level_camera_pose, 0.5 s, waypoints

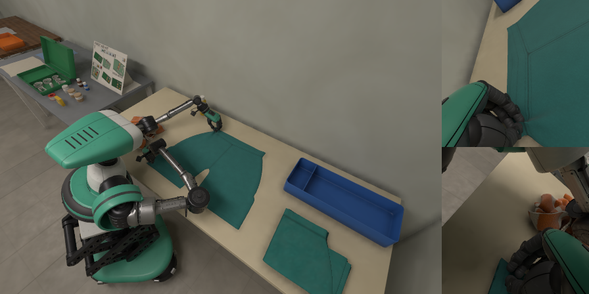R -380 946 755, 0 100 1, -74 -1 67, 3, tips 15 40 123, 21 58 125, 4 58 124, -12 58 122, -28 59 109. L -29 945 1020, 6 100 -5, -93 7 36, 0, tips 15 -48 120, 21 -59 125, 4 -58 124, -12 -57 122, -28 -59 109. Base. Camera 1761, 1 74 68, 100 -1 0
R405736439500600501426499567003t500500500i500500500m500500500r500500500l500500500 L493736505506600495407507536000t500500500i500500500m500500500r500500500l500500500 B500500500

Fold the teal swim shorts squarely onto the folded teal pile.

R406737438500600500426500567000t500503502i500492501m500492501r500489500l501490500 L493737505506600496407507536000t506471482i498524490m501510496r500503500l500503500
